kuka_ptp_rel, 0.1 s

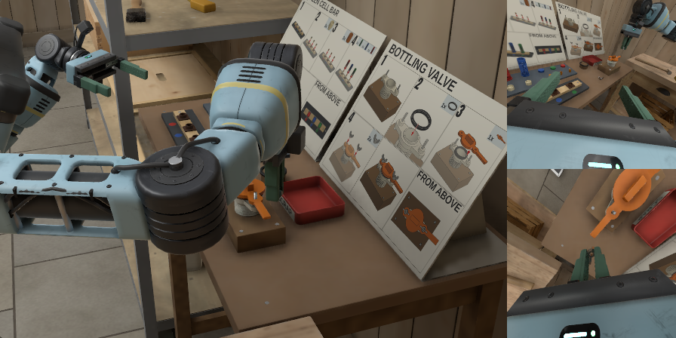R joints 119 36 -81 91 -88 100 -87, 547 -191 141, -1 -1 -100, 61 79 -1, 12. L joints 18 25 43 130 103 -80 139, 389 335 156, 63 -76 -15, -77 -64 1, 110. Torso joints 400. Base. Camera 227 -1070 691, 27 83 -48, 95 -32 -2

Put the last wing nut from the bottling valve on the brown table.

R: PTP_REL {A1 -0.69, A2 2.24, A3 -0.19, A4 -0.29, A5 -0.68, A6 -0.15, A7 -0.72}
R: GRIP(0.3)
L: PTP_REL {A1 0.03, A2 0.02, A3 -0.06, A4 -0.02, A5 -0.04, A6 0.02, A7 0.01}
